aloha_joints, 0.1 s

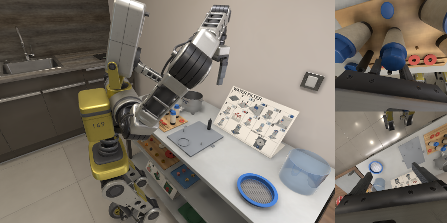R joints 158 30 -123 84 -36 105 -136, 363 -176 515, 0 0 -100, 0 100 0, 110. L joints 96 62 -123 97 -84 76 21, 373 363 57, -26 5 -97, -18 -98 0, 40. Torso joints 415. Base. Camera -68 -728 767, 36 77 -53, 91 -40 3
[1.673, 1.086, -2.144, 1.687, -1.473, 1.331, 0.375, 0.36, 2.766, 0.527, -2.155, 1.473, -0.625, 1.838, -2.374, 1.00, 0.415, 0.000, 0.000, 0.000]

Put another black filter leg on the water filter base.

[1.673, 1.086, -2.144, 1.688, -1.473, 1.331, 0.375, 0.00, 2.766, 0.527, -2.155, 1.473, -0.625, 1.838, -2.374, 1.00, 0.415, 0.000, 0.000, 0.000]
